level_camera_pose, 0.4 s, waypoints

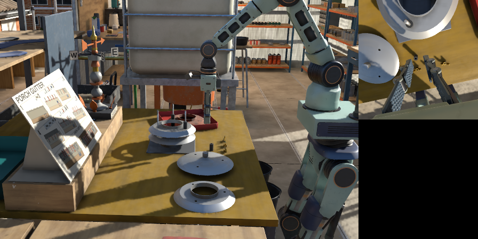R 119 526 1637, 0 100 0, 4 0 100, 30. Base. Camera 1548, 0 31 95, 100 -1 0
R530632659500600500504500600030 B500500500

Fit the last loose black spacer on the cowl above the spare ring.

R535652655500600500499500600030
